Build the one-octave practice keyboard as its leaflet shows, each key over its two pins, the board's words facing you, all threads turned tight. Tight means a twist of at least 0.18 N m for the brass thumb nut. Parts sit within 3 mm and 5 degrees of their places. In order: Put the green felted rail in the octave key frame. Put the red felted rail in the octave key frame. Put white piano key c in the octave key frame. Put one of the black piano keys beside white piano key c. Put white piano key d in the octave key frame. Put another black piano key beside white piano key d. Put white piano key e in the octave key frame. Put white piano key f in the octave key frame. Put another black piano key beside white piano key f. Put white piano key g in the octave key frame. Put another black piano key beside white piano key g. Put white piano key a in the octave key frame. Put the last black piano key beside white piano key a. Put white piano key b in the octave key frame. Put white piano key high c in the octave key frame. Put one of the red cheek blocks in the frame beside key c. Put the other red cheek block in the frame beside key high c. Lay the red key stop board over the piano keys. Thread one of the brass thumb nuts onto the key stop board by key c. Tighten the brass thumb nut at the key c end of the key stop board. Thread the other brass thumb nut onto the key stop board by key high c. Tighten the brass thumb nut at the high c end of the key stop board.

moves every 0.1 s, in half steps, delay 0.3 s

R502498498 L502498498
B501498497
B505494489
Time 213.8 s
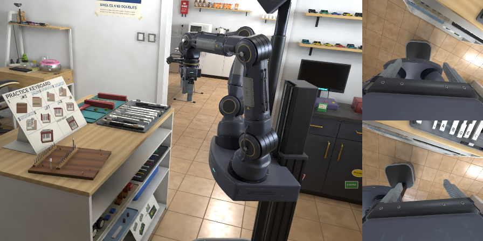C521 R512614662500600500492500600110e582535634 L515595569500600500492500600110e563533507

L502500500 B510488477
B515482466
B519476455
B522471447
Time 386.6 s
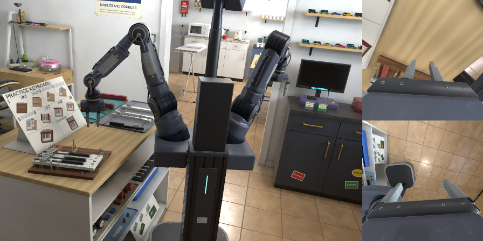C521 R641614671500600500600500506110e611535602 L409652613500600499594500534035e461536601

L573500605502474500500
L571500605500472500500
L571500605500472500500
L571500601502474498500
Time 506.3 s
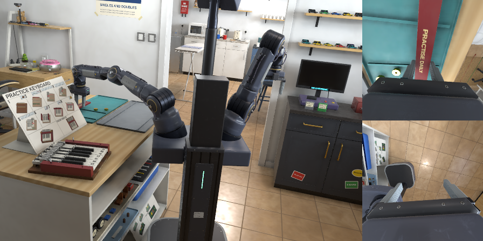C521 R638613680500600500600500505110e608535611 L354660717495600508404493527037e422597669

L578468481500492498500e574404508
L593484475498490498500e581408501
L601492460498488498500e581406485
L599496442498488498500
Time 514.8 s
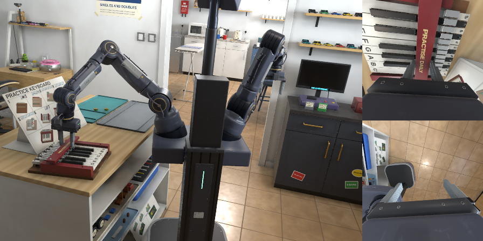C521 R638613680500600500600500505110e608535611 L386660562496600508400495508037e420562617

L502494500
hold
hold
hold
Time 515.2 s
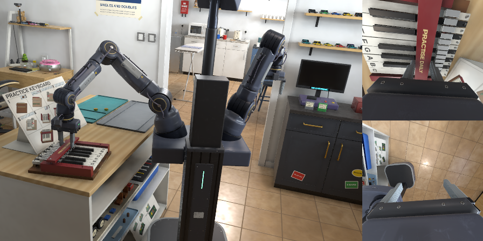C521 R638613680500600500600500505110e608535611 L386659562496600508400495508037e420562617

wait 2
L500498498
L500502498
L500506500
L500510500
L500498500
hold
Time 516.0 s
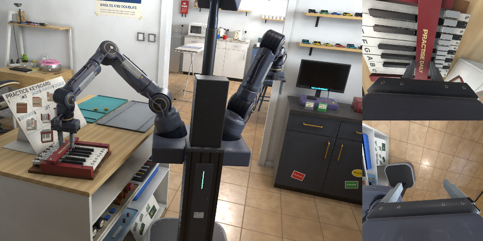C521 R639613680500600500600500505110e608535611 L386660561496600508400495508037e419563617

hold
hold
hold
hold
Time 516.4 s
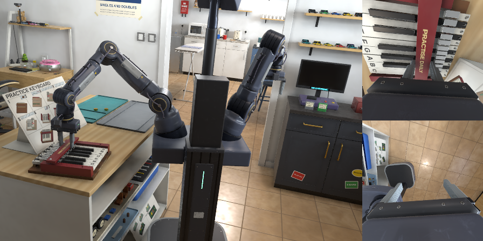C521 R638613680500600500600500505110e608535611 L386660561496600508400495508037e419563617

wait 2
L502498500
L502502500
L502506500
L502510500
L500498500
L502498500
hold
L502500500
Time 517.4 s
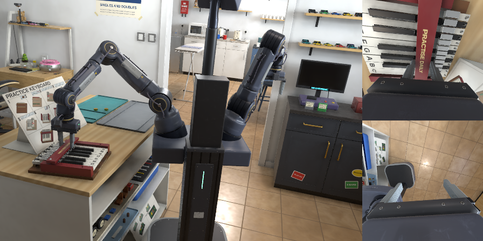C521 R639613680500600500600500505110e608535611 L386660561496600508400495508037e419562617

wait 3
L500500500
L498500500
L498500502
L501502504
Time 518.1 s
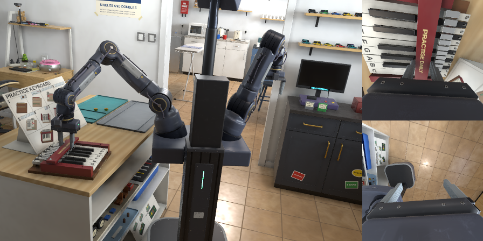C521 R638613680500600500600500505110e608535611 L386660561496600508400495508037e419562617

hold
L502500502
L504500499
L504500497
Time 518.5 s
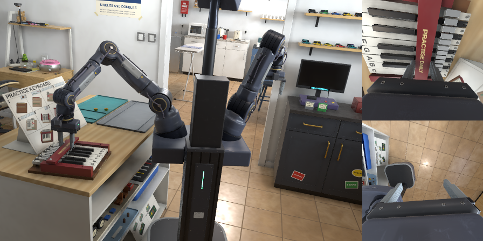C521 R638613680500600500600500505110e608535611 L386660562496600508400495508037e419562617

hold
L501498496
L499498496
L498498498
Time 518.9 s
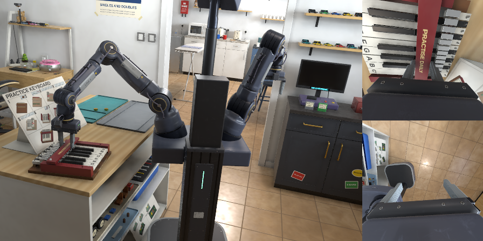C521 R638613680500600500600500505110e608535611 L386660562496600508400495508037e419562617

hold
L498498500
hold
L500500502
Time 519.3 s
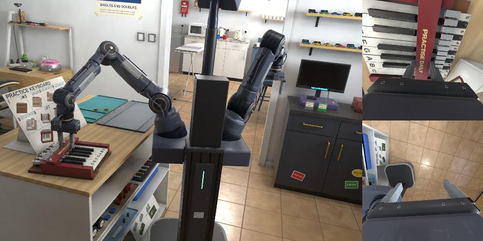C521 R639613680500600500600500505110e608535611 L386660561496600508400496508037e419563617

L500504502
L500508500
L502510500
L502508500
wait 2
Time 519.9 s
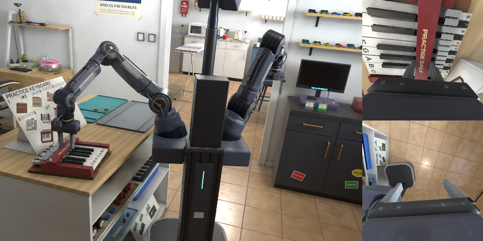C521 R639613680500600500600500505110e608535611 L386661561496600508400495508037e419563617

L500500500
L500500500500500500510
L500500500500500502508
hold
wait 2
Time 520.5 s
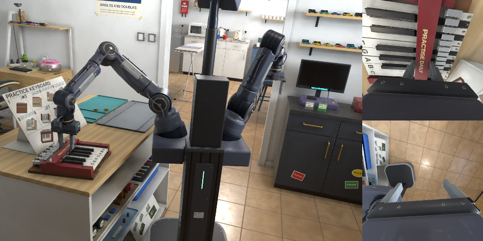C521 R638613680500600500600500505110e608535611 L386662561496600508400495508037e419563617

hold
hold
hold
hold
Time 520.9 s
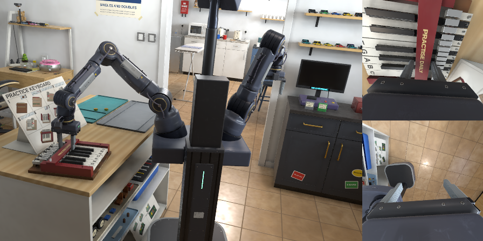C521 R638613680500600500600500505110e608535611 L386662561495600508400495508045e419563617

L502482500
L503464506
L504456530
L504460558
L504472588498498498500
L507486608
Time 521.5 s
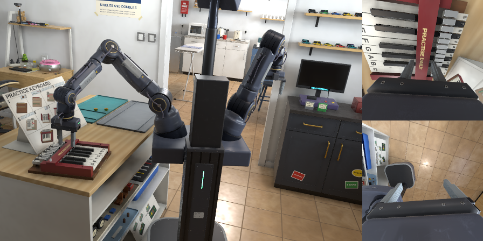C521 R638613680500600500600500505110e608535611 L386656564495600508400494508045e423559619

L508496618
L508498618500498498497
L506500618500498498497
L507500620498498498500
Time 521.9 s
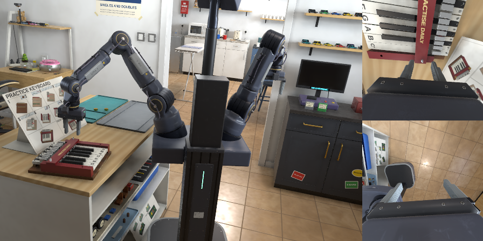C521 R638613680500600500600500505110e608535611 L387652586496600507400495507045e435548626

L507498620498498498497e537482521
L507498622e532488524
L507500620e524494529
L509500622500498498500
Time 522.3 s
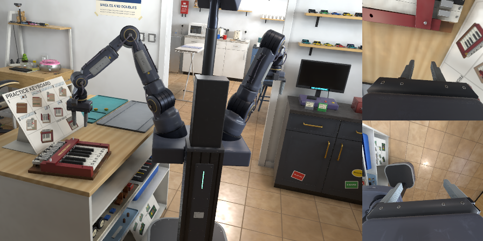C521 R639613680500600500600500505110e608535611 L388652612497600505400497505042e445543631

L507498620
L506498618500498500500
L508500618500498500500
L509500620500498498500
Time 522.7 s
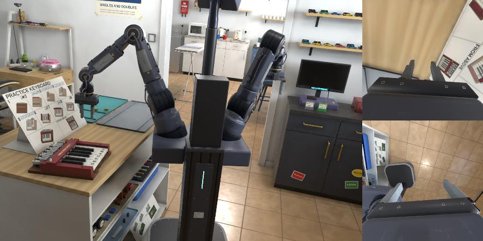C521 R639613680500600500600500505110e608535611 L389652639498600504400497504042e450543639

L507500620
L507498620500500498500
L506498618498498500500
L507500620498498500500
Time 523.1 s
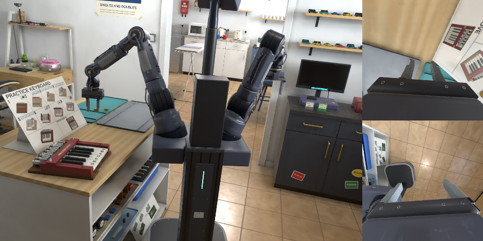C521 R639613680500600500600500505110e608535611 L390652665498600503400498503042e453547652

L507500620
L506498618500498498497
L506498614
L506500616
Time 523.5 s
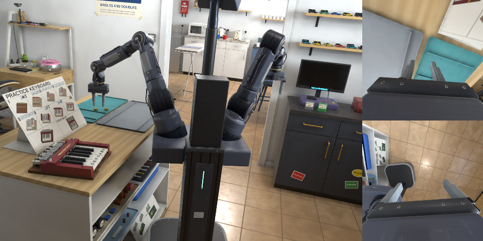C521 R639613680500600500600500505110e608535611 L391652692499600501400499502042e455555666

L507504606500498500500
L507508594
L505518568
L502528542
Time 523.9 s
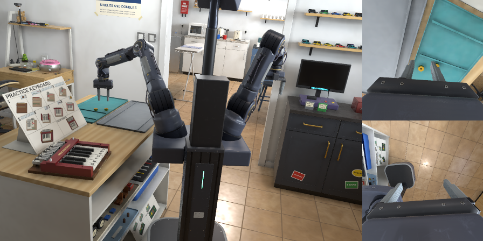C521 R639613680500600500600500505110e608535611 L392653717500600500400500500039e455567678

L499530518
L501524504
L500518498500500500500
L502512498
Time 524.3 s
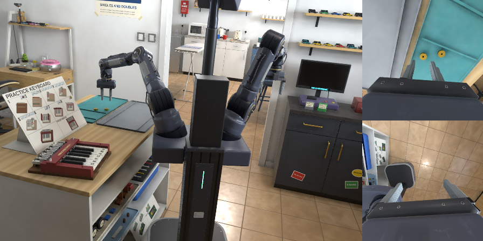C521 R639613680500600500600500505110e608535611 L393658728500600500400500500039e453576683

L500506498
hold
hold
hold
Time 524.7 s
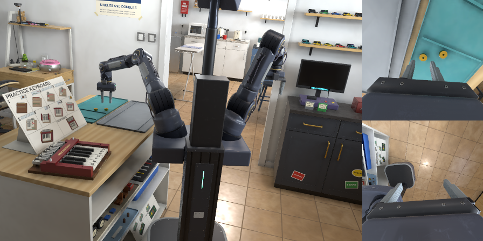C521 R639613680500600500600500505110e608535611 L393661728500600500400500500039e452578683

hold
hold
L499498496
hold
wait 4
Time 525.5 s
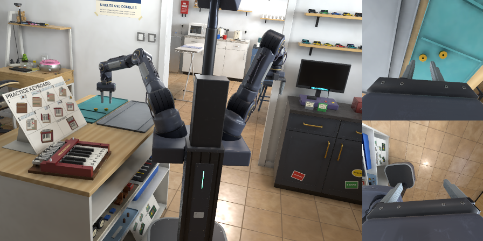C521 R639613680500600500600500505110e608535611 L392661728500600500400500500039e452577683

hold
L500510498
L500522500
L498530500
L498530498
L500530498
L502526498
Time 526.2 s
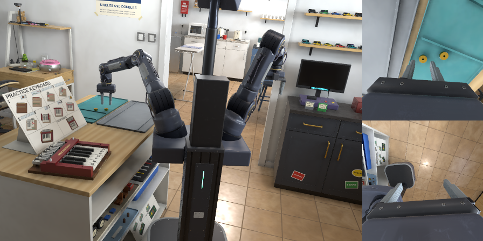C521 R639613680500600500600500505110e608535611 L392665728500600500400500500039e452580684

L502520498
L500516498
L500510500
hold
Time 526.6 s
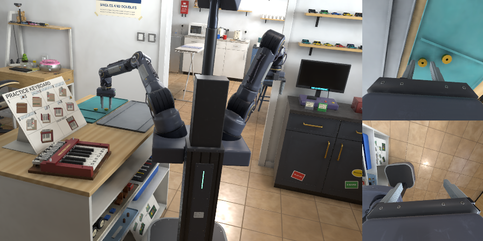C521 R639613680500600500600500505110e608535611 L392672728500600500400500500039e451582685

hold
hold
L500498498502500500461
hold
hold
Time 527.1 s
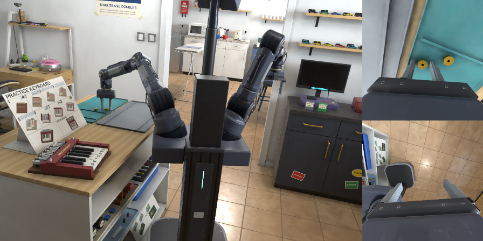C521 R639613680500600500600500505110e608535611 L392673728500600500400500500039e451583686

L502498498
hold
hold
hold
